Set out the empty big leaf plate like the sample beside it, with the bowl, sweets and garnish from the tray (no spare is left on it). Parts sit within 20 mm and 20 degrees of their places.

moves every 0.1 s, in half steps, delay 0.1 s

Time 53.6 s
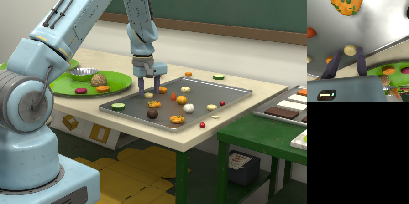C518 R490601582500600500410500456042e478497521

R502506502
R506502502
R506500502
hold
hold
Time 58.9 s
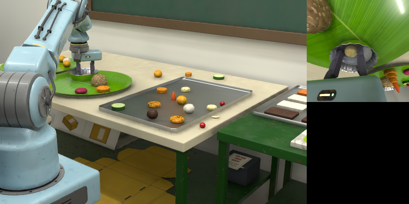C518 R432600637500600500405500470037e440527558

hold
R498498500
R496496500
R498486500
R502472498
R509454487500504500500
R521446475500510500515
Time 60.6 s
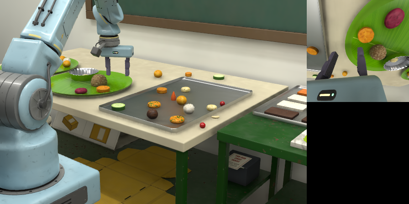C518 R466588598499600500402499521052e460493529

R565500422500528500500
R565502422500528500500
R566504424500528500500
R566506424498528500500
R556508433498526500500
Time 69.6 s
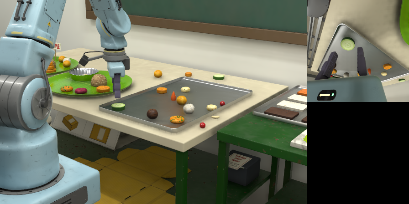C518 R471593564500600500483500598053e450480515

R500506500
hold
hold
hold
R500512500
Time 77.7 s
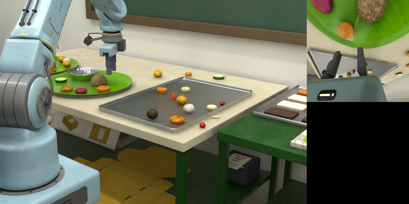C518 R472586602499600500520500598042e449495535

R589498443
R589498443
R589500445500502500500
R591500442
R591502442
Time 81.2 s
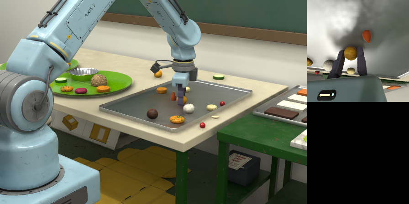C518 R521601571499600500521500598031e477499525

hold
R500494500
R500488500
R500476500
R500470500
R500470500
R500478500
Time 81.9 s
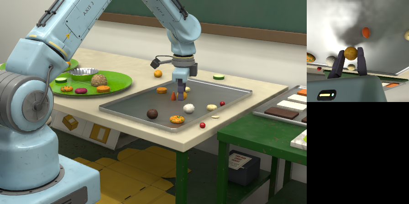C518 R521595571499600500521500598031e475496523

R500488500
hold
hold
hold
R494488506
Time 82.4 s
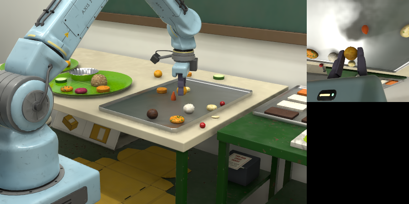C518 R521594571499600500521500598031e475496522

R485478515
R466476536
R451482555
R440488568500502500500e472504528
R434496572
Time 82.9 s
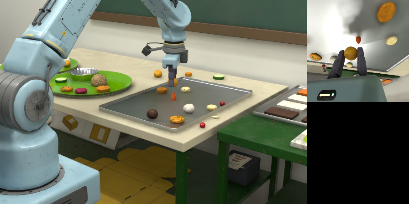C518 R510588582499600500522500598031e468495526

R432500576500502500500
R432504576
R434506574500502500500
R434506574
R432508574
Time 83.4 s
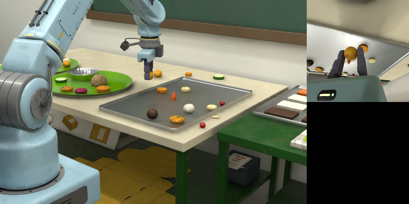C518 R492589602499600500523500597031e459501538

R432508574
R434512574500502500500
R434516572
R442522566
R453526553
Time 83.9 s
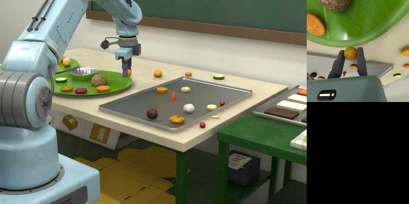C518 R472594623499600499524501597031e450513549

R470532532
R487534515502502500500
R496524504
R500514500
R500504500
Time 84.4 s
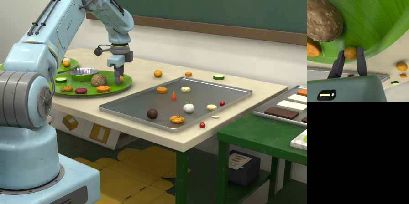C518 R469600626499600500525500597031e448519553

R500502500500500500506
R500502500
hold
hold
hold
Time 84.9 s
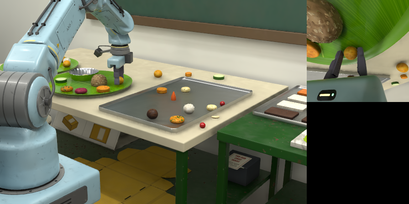C518 R469601626499600500525500597037e448519553

hold
R500498502
R500496504
R500484504
R504470498
R521458487
R544452473
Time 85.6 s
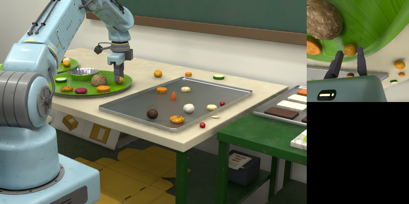C518 R471594625500600500525500597037e449517552

R568464458
R581482447500500500508
R589496443
R589498445
R583502447500502500500
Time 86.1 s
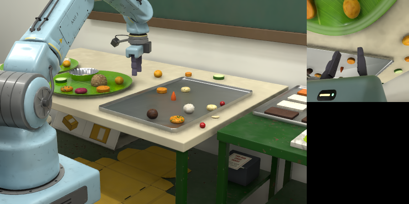C518 R491589613499600500525500597045e460509544

R573508453
R556516465
R539520476
R519518487
R506512496
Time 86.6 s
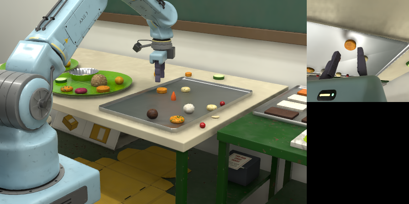C518 R507593603499600500526500597045e467509540

R498506500
hold
R500500500
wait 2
R500512500
R500526500
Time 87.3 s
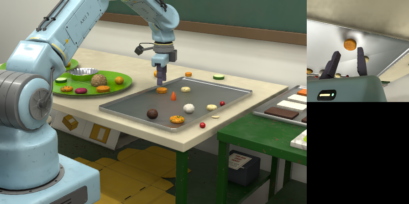C518 R507595603499600500526500597045e468510541

R500532500
R500528500
R500522500e510510501
R500514500
R500504496
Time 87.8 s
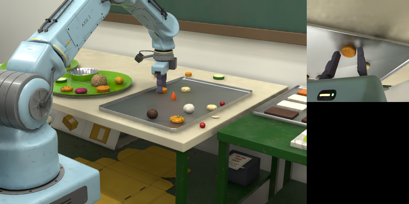C518 R507602603499600500526500597045e469513542

R498500494
R498500494
hold
R500500500
R500500500500500500493
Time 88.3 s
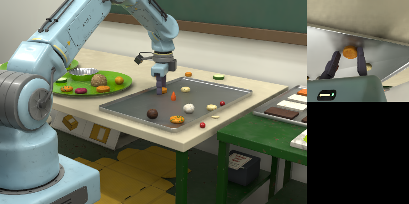C518 R507602602499600500526500597045e469512541

R500500500
hold
hold
R500500500500500500495
hold
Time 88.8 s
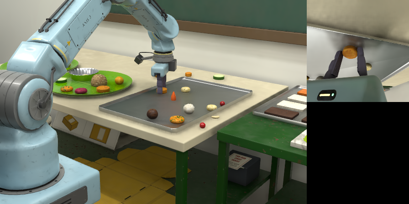C518 R507602602499600500526500597034e469512541

hold
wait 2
R500494500
R500486500
R500476500
R500470500
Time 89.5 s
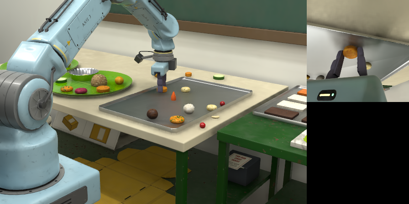C518 R507600602499600500526500597034e469511540

R500470500
R500476500
hold
hold
hold
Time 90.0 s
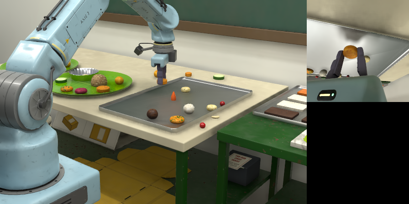C518 R507594602499600500526500597034e468509539

hold
R486490501
R468482502
R440480504
R416488507498502500500
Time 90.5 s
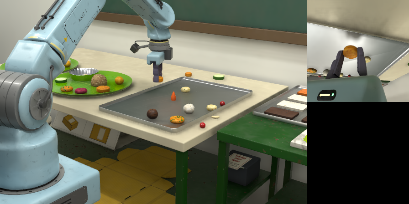C518 R497591603499600500526500596034e463505539

R400492508
R394496508
R392498509500502502500
R394502508
R402508508
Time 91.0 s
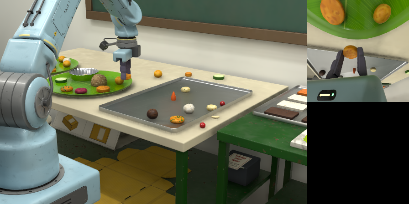C518 R468591605499600500528501596034e447498539

R412516507500500500500
R442526503
R470530502
R490526501500502500500
R496516500
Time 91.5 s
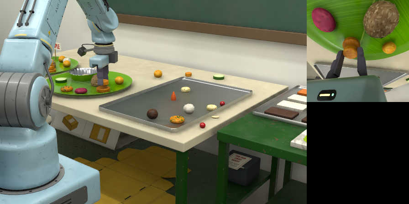C518 R457597605499600500528501596034e440499541

hold
R502502500500500500506
hold
hold
hold
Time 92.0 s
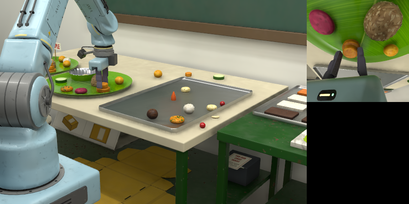C518 R457597605499600500529500596040e440499541

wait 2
R500500502
R500496504
R500484504
R504470500
R525464480
R550464461500500500482
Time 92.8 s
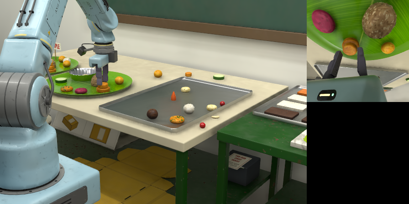C518 R459592604499600500529500596040e441496539

R571474446
R582488437
R586498435
R584500435
R586500433500498500500
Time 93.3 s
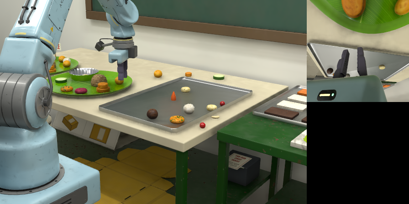C518 R481589588499600500529500596022e452490529

R586500433
R586502435
R584502435e550496467
R584502435
R586502433
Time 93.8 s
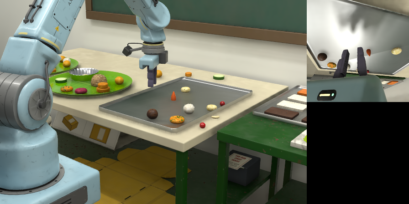C518 R506589570499600500528500596022e465488520

R584502435
R586502435
R584504435
R582506435
R580510437
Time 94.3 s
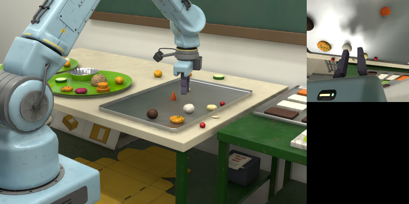C518 R527590554499600500528500596022e478490512

R569512446
R554516459
R538518470
R519518485
R506512496
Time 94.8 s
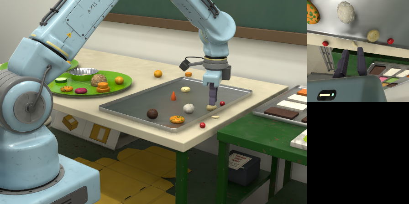C518 R542594542499600500528500596022e487494508

hold
R500502500
hold
R500500500
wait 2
R500506500500494500500
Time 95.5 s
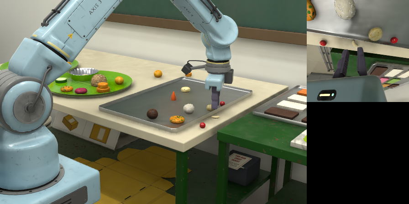C518 R543595542499600500528500596022e487495509

R502512500500488500500
R502516498500482500500
R502516498500478500500
R502524500500484500500
R500530500500492500500
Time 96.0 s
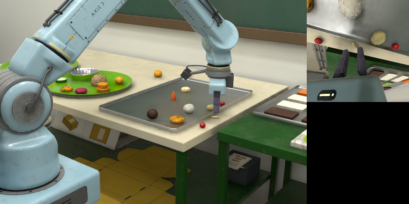C518 R543599542499600500513500599022e490497508

R500524498
R500514498
R500506496
R500502494
R500500494
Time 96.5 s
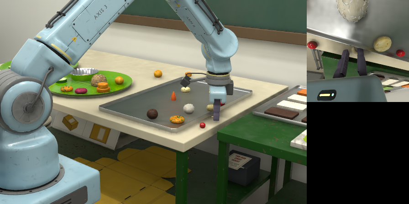C518 R543603541499600500512500599022e491498509

hold
hold
R500498500500500500487
hold
R500500500
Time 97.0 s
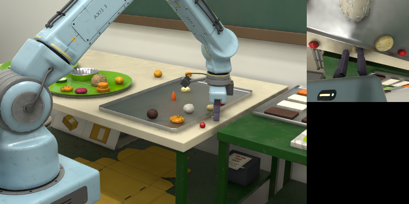C518 R543603541499600500512500599016e491498508

hold
R500500500500500500497
R500494500
R500488500500500500497
R500476500
